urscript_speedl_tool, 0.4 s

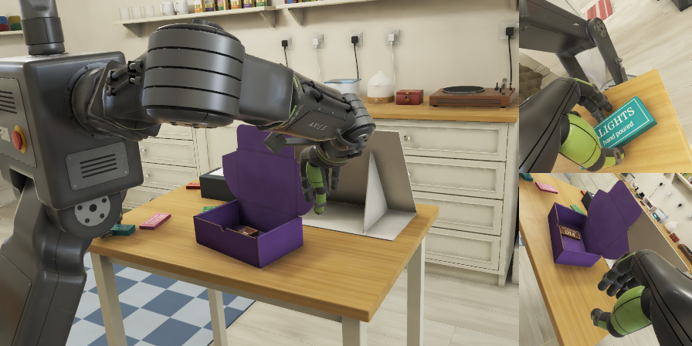R 75 313 833, -3 98 22, -17 -22 96, 26, tips 15 26 124, 21 67 126, 3 67 125, -12 68 121, -28 70 110. L -458 521 1279, 0 100 -1, 30 1 95, 43, tips 15 -11 124, 24 -77 125, 6 -62 125, -10 -40 61, -21 -40 55. Base. Camera 1335, -2 29 96, 100 8 0

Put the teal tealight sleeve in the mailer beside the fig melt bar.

speedl(in_tool([0.000, 0.001, 0.000, 0.00, 0.00, 0.00]), a=5) # right
rq_move(186) # right
set_thumb([0.000, 0.000, 0.000]) # right
set_index([0.000, 0.000, 0.000]) # right
set_middle([0.000, 0.000, 0.000]) # right
set_ring([0.000, 0.000, 0.000]) # right
set_little([0.000, 0.000, 0.000]) # right
speedl(in_tool([0.001, 0.000, -0.022, 0.00, 0.00, 0.00]), a=5) # left
rq_move(191) # left
set_thumb([-0.002, -0.004, 0.000]) # left
set_index([0.001, 0.003, 0.001]) # left
set_middle([0.001, 0.002, 0.003]) # left
set_ring([0.000, -0.002, -0.007]) # left
set_little([-0.001, 0.000, -0.004]) # left
set_base([0.000, 0.000, 0.000])
